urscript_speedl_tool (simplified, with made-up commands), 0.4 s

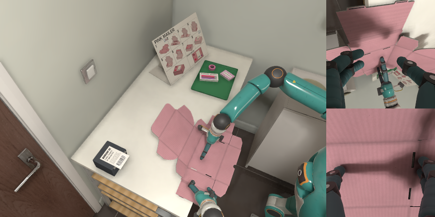R 226 1063 599, -12 99 6, 43 -1 90, 126, tips 0 -74 145, 12 74 147, -12 75 146. L 162 1005 362, -3 70 71, -84 -41 36, 59, tips 0 38 146, 12 -37 146, -12 -38 147. Base. Camera 1880, 0 78 62, 100 0 0

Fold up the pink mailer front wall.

right: speedl(in_tool([0.000, 0.000, 0.001, 0.00, 0.00, 0.00]), a=5)
right: rq_move(0)
right: set_thumb([0.000, -0.003, -0.001])
right: set_index([0.000, 0.000, 0.000])
right: set_middle([0.000, -0.002, 0.001])
left: speedl(in_tool([-0.084, -0.110, 0.018, -0.11, 0.16, 0.25]), a=5)
left: rq_move(136)
left: set_thumb([0.000, 0.000, 0.000])
left: set_index([0.000, 0.000, 0.000])
left: set_middle([0.000, 0.000, 0.000])
set_base([0.000, 0.000, 0.000])
